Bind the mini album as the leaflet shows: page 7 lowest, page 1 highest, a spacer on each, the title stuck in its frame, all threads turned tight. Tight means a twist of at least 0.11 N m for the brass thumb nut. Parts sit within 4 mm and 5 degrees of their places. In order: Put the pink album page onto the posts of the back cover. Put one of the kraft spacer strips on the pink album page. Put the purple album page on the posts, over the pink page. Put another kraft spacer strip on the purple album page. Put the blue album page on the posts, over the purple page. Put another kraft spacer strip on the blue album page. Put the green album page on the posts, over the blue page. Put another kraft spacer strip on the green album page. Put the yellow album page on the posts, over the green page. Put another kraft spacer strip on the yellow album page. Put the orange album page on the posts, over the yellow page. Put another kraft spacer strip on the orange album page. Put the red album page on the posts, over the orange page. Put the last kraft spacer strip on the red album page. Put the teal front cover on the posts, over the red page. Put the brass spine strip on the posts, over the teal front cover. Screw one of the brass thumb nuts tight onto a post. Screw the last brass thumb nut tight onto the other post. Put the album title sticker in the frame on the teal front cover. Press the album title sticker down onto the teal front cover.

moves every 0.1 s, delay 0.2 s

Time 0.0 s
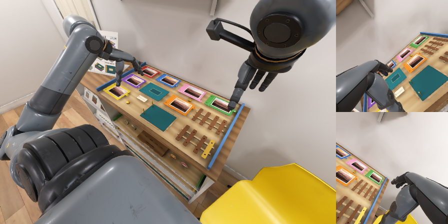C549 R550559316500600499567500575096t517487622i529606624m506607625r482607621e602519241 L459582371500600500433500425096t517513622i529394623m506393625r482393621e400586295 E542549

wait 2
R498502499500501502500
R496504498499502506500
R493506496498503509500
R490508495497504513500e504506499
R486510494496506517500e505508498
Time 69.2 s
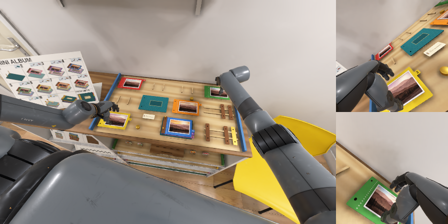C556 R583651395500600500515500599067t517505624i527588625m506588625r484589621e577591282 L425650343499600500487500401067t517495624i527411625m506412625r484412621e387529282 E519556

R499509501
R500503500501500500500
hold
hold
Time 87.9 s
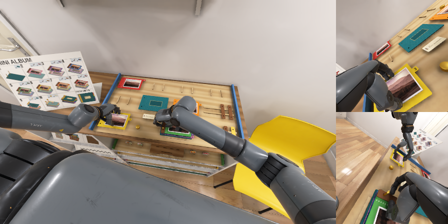C556 R494658331503600499405503531006t517529608i525559609m506545564r486543557e582606266 L425657343499600500487500401062t517491624i527413625m506412625r484412621e383538281 E519556

Rt500499500i500501500 Lt501487500i499508500m500507500
Rt500498500i500502500 Lt501487499r500503500
Rt500497500i500503500
Rt500494500i501508500m500500504r500499504
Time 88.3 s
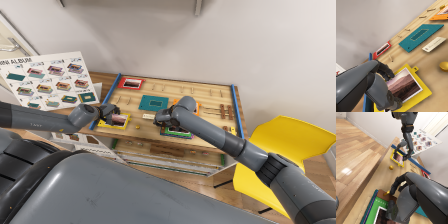C556 R494657331503600499405503531006t517529608i525560609m506544564r487542557e582606266 L425657343499600500487500401058t517490624i527417625m506414625r484419621e383538281 E519556

Rt500497500m500500506r500499505
Rm500500508r500499508
Rm500500506
Rm500500505r500500505
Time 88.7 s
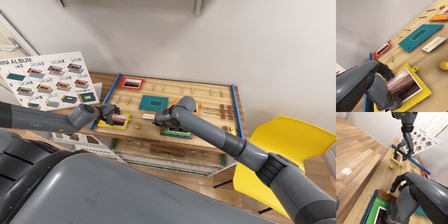C556 R494658331503600499405503532014t517524608i526567609m506544568r487541561e582606266 L425657343499600500487500401058t517490624i527417625m506414625r484420621e383538281 E519556

hold
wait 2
Rm500500501
hold
Rt500499500i500501500
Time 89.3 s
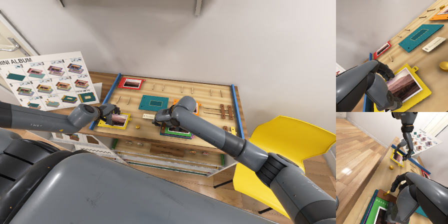C556 R494658331503600499405503532015t517525608i526568609m506543575r487541567e582606266 L425657343499600500487500401058t517490624i527417625m506414625r484420621e383538281 E519556

R500492500 L499499500
R500480500 L499496500
R506467500 L500488501
R515459498 L501478500
R529465494 L509469498
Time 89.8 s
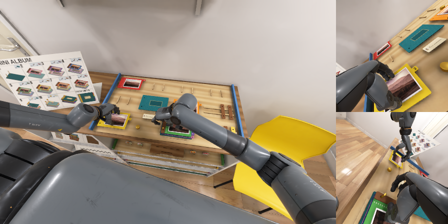C556 R495652331503600499405503531016t517524608i526569609m506543575r487541567e583605266 L425655343499600500487500401057t517489624i527417625m506414625r484420621e384537281 E519556

R544481492500500501500 L520463496e523458506
R553493491 L534470495e519471508
R555498491 L545485494e507496509
R547500492 L543496494e494516506
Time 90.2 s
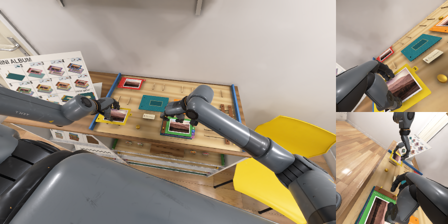C556 R509639329502600500405502532016t517524608i526569609m506543575r487541567e594601263 L431642343499600500487500401057t517489624i527417625m506414625r484420621e391522283 E519556

R535501493 L533500495
R529501495499499500500 L527500497e471550484
R530500495 L526499497e467573473
R539500493500500500500e508495491 L537499495e478589478
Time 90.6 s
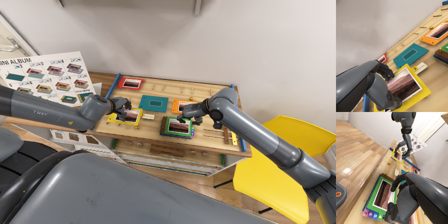C556 R527639325501600500405501532016t517524608i526569609m506543575r487541567e605598252 L447640340499600500487500401057t517489624i527417625m506414625r484420621e390526285 E519556

R550500491e520488472 L547499493
R555501490500500501500e522482470 L554499493501501500500
R556501491500500501500 L555499494
R555501491 L553501494
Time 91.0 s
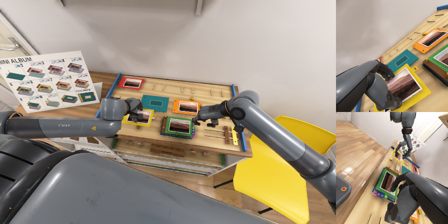C556 R546639322501600500405501531016t517524608i526569609m506543575r487541567e614594243 L465639338500600500487500401057t517489624i527417625m506413625r484420621e382561278 E519556

R553502491 L551500493
R546514492500499501500 L550500492
R538526493 L551500493e545538524
R524531496 L552500494e548532524
